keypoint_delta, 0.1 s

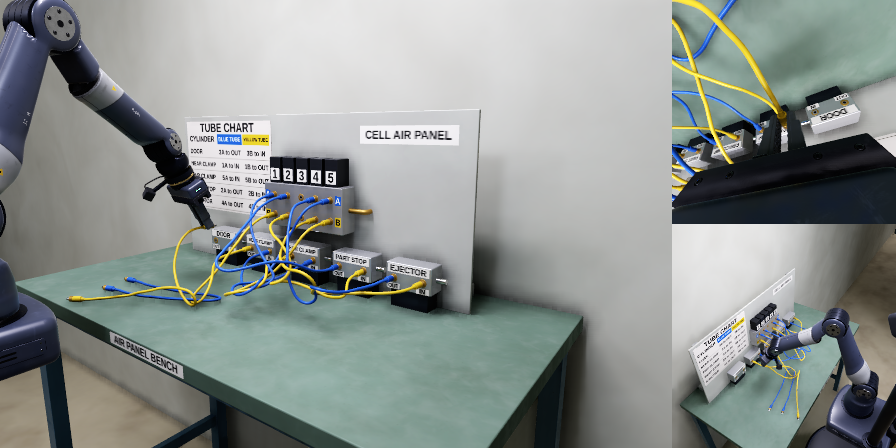R -332 241 1224, 32 89 32, -71 1 70, 11. Base. Camera 390, 0 20 98, 100 1 0

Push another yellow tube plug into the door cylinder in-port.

R498525539485500519499500500 B500500500
